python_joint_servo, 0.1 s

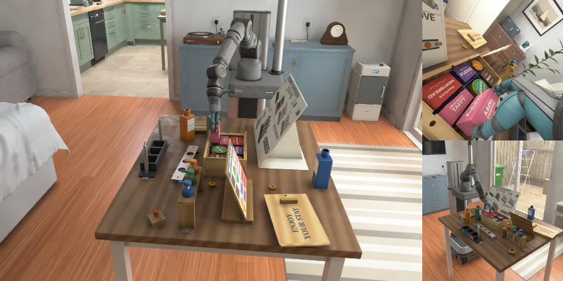R joints 12 52 -6 71 33 23 -41, 657 -127 128, 2 -3 -100, 100 0 2, 73, tips 12 -3 104, 18 82 105, 4 83 106. Torso joints 576. Base. Camera 1923 -19 692, -89 -9 -44, -10 99 1
arm.servo_j([0.202, 0.907, -0.109, 1.231, 0.572, 0.408, -0.713])
arm.gripper.move(0.073)
arm.move_thumb(0.012, -0.003, 0.104)
arm.move_index(0.018, 0.082, 0.105)
arm.move_middle(0.004, 0.083, 0.106)
torso.move(0.576)
base.move(0.000, 0.000, 0.000)

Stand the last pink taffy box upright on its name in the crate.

arm.servo_j([0.208, 0.908, -0.102, 1.237, 0.574, 0.400, -0.722])
arm.gripper.move(0.057)
arm.move_thumb(0.013, 0.007, 0.105)
arm.move_index(0.018, 0.076, 0.106)
arm.move_middle(0.004, 0.081, 0.106)
